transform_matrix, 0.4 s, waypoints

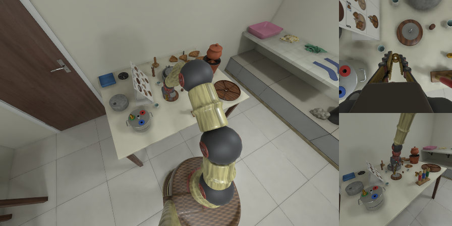R 747 133 1002, 38 6 -92, 19 -98 1, 18. Camera 49 185 1826, 53 -6 -85, -11 -99 0
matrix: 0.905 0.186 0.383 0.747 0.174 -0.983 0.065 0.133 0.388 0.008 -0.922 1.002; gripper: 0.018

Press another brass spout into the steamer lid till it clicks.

matrix: 0.852 0.382 0.358 0.688 0.352 -0.924 0.146 0.269 0.387 0.002 -0.922 1.001; gripper: 0.000
